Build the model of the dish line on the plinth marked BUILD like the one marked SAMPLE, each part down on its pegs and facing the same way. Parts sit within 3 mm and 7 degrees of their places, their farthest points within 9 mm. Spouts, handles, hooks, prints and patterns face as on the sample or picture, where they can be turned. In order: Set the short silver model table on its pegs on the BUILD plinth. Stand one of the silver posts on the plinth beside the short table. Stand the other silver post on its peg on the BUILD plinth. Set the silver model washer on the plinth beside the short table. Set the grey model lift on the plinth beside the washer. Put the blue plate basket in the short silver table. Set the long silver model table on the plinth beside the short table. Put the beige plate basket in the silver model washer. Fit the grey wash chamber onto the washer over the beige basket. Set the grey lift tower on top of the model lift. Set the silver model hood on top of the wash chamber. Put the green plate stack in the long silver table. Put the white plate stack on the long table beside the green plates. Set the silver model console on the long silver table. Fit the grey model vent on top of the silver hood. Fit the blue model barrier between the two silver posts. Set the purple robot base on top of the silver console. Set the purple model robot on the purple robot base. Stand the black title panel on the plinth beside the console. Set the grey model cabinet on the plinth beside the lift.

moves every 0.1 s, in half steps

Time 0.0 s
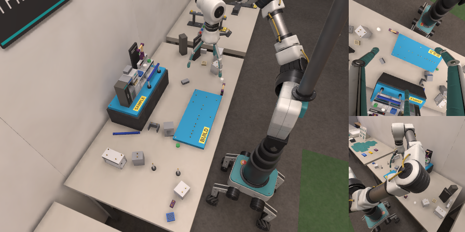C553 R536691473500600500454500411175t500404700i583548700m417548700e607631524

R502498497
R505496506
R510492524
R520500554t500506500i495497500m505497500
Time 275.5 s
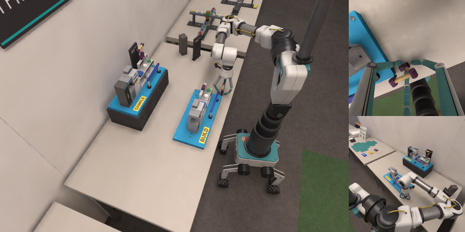C553 R569769498500600500598500521025t500481699i517510699m484509699e584704585

Rt500511500i490494500m510494500
Rt500502499i497498499m503498499
Rt500506497i493496496m509494495
Rt500511495i487492493m515490492
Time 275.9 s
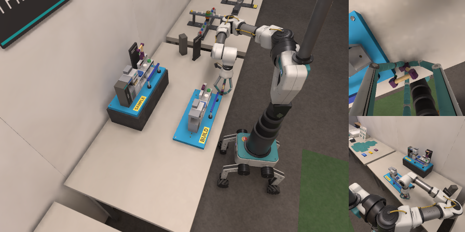C553 R569769498500600500598500521015t500485698i511506698m488507698e584704585

Rt500509497i491495496m511492495
hold
Ri492496498m510492496
hold
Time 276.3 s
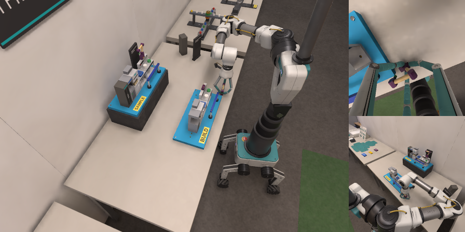C553 R569769498500600500598500521014t500486698i511506698m489507698e584704585

hold
R502476497
R501450496
R495408494e486450500
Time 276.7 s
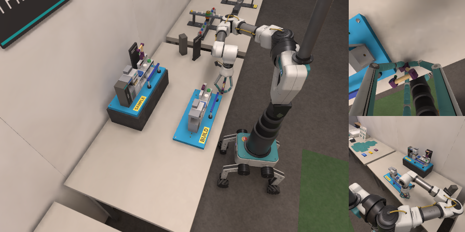C553 R569764498500600500598500521014t500486698i511506698m489507698e584703585

R487378491e476434493
R468356482i492496497m510491496e464414484
R451354472498502499500t500509497i491496496m510490495e461402475
R422372458497506500500t500508498i492496497m510491496e457400464
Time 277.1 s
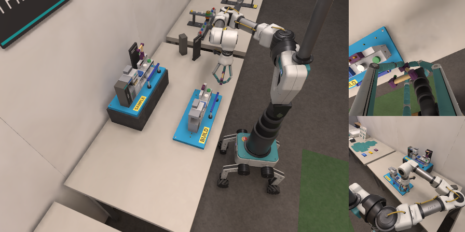C553 R562740495500600499598500520014t500486698i510506698m488507698e577689581

R396398445494510501500t500510497i491495497m512490495e457408457
R379434438494512501500t500511496i489494496m514489494
R378464440496512502500t500510497i491495497m512490495
R405494454498508503500t500511496i490494496m514489494
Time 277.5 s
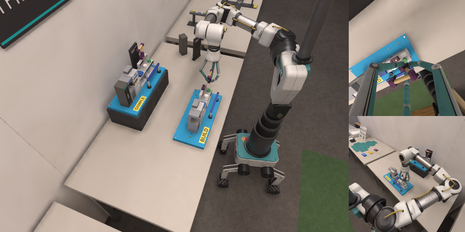C553 R541729485500600497599501513013t500486698i510506698m488507699e567676571

R437512467t500513496i488493495m516488493
R470514483
Rt500508498i494496498m510491496
hold
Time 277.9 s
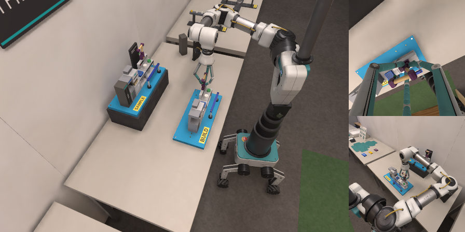C553 R535731482499600496599502512013t500486698i510506698m488507699e563677567

hold
hold
R503504500500496500500
R503508500498492499500
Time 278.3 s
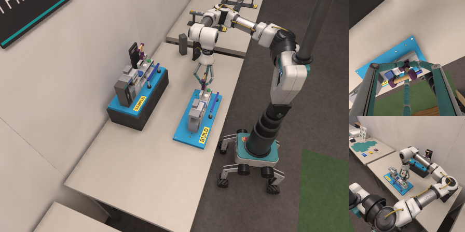C553 R535731482499600496599502514014t500486699i510506698m488507699e564677567

R503512500
R501510498
R502512497
R502512497
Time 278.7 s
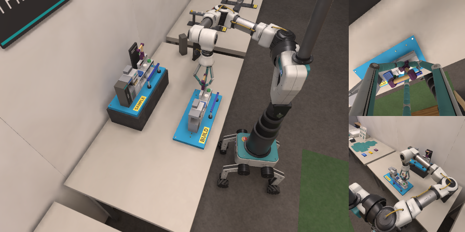C553 R535733482499600495599502516014t500486699i510506698m488507699e564679568

R504512498m511490495
R502512497t500510496i492495497m512489494
R502510497t500510497i493496498m512490495
Rt500511496i491495497m513489494
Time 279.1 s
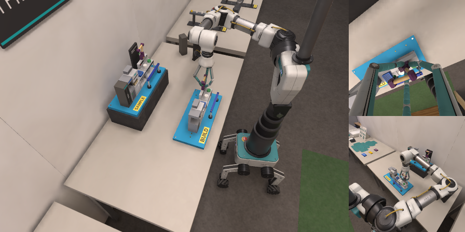C553 R535735482499600495599502516013t500486698i510506698m488506698e564680568

Rt499512496i490494496m515488493
R501504498t499513496i489493496m516487493
hold
Rt500510497i491495497m513489495
R502502497t500504499i497498499m505496498
R502500497t500499500i501500500m500501500
R502498497t500499500i501501500m499501500
Rt500498500i502501500m499501500
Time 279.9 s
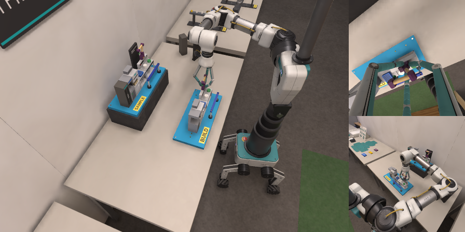C553 R535735482499600495599502516016t500484698i511506698m487508699e564680568

R502484497t500498500i502501500m498500500
R502466497t500495500i505503500m495502500
R501450498t500488500i512507501m490506500
R501442498t500484501i516509502m486509501
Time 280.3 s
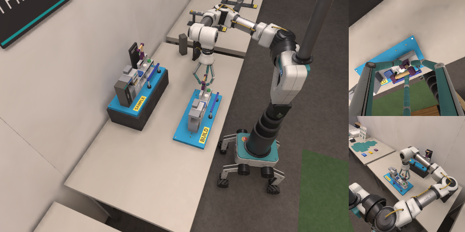C553 R535729482499600495599502516036t500474698i520511698m479512699e564678567

R501440498t500488501i513508501m488507501
R503440500
R502440504t500498500i503502500m497502500e510456503
R502440511m499501500e519446508
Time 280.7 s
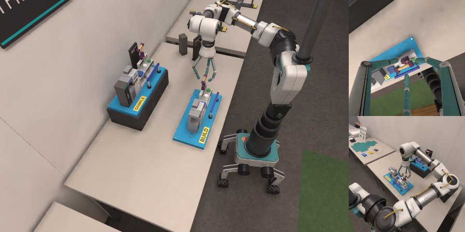C553 R535719483499600495599502516057t500465699i530518699m470517700e564672566

R501446526e528452520
R501454543500502500500t500502500i499499500m502499500e537462531
R500468576500508500500t500508500i494496500m507496500e555480554
R500482610500516500500t500501500i498498500m502499500
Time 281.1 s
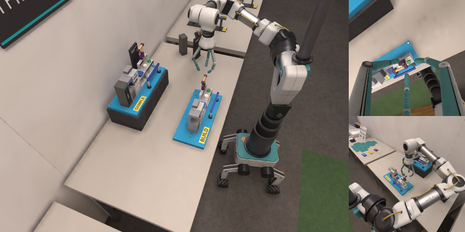C553 R535712490499600495599502514052t500468699i528516699m472516700e570664572

R501494639501528498500t500506499i491495498m509495498
R502502652501538498500t500503500i497499500m503498500
R500506655502546497500i497498500m504498500
R500506655504548498500t500499501i501500501m500500501
